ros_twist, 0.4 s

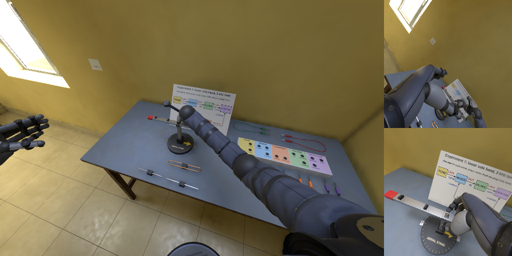R 723 -64 195, 18 36 -92, 87 -49 -1, 13, tips 15 29 124, 15 69 125, 6 45 63, -10 43 56, -22 41 51. L 457 317 491, 42 -90 -11, -90 -43 4, 96, tips 15 12 123, 21 -106 124, 4 -106 125, -13 -107 122, -28 -104 102. Base. Head -12 45. Camera 129 -16 755, 69 -15 -71, -21 -98 0

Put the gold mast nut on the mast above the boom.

right_twist: {linear: {x: 0.000, y: 0.000, z: 0.000}, angular: {x: 0.00, y: 0.00, z: 0.00}}
right_gripper: {position: 0.021}
right_thumb: {thumb_x: 0.000, thumb_y: -0.009, thumb_z: 0.000}
right_index: {index_x: 0.000, index_y: -0.002, index_z: 0.000}
right_middle: {middle_x: 0.000, middle_y: -0.003, middle_z: 0.017}
right_ring: {ring_x: 0.000, ring_y: -0.004, ring_z: 0.013}
right_little: {little_x: -0.001, little_y: -0.003, little_z: 0.009}
left_twist: {linear: {x: 0.000, y: 0.000, z: 0.000}, angular: {x: 0.00, y: 0.00, z: 0.00}}
left_gripper: {position: 0.096}
left_thumb: {thumb_x: 0.000, thumb_y: 0.000, thumb_z: 0.000}
left_index: {index_x: 0.000, index_y: 0.000, index_z: 0.000}
left_middle: {middle_x: 0.000, middle_y: 0.000, middle_z: 0.000}
left_ring: {ring_x: 0.000, ring_y: 0.000, ring_z: 0.000}
left_little: {little_x: 0.000, little_y: 0.000, little_z: 0.000}
cmd_vel: {linear: {x: 0.000, y: 0.000}, angular: {z: 0.000}}
head: {pan: 0.00, tilt: 0.00}
